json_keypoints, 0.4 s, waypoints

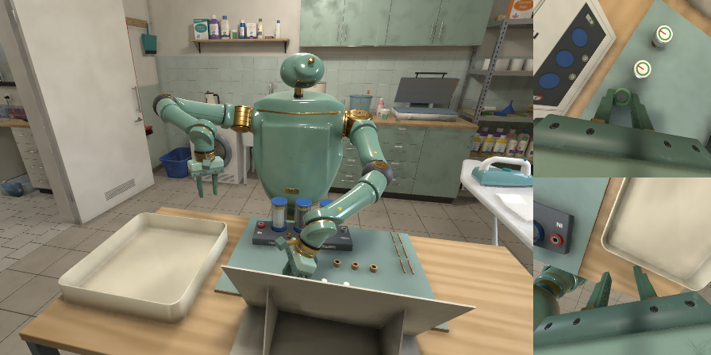R 409 -265 1047, 2 0 -100, 63 -78 1, 39. L 615 41 891, 15 -40 -91, -94 -35 0, 29. Base. Camera 1211 116 1479, -90 -19 -40, -21 98 0
{"right": {"points": [406.5, -264.9, 1167.4, 390.0, -242.1, 1047.0, 427.5, -288.1, 1047.8]}, "left": {"points": [597.0, 88.1, 1000.1, 592.0, 32.2, 891.3, 637.5, 49.0, 891.4]}, "base": [0.0, 0.0, 0.000]}

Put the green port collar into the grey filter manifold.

{"left": {"points": [586.4, 96.3, 1030.5, 581.6, 41.5, 921.7, 623.1, 55.1, 921.8]}, "base": [0.1, 0.0, 0.000]}
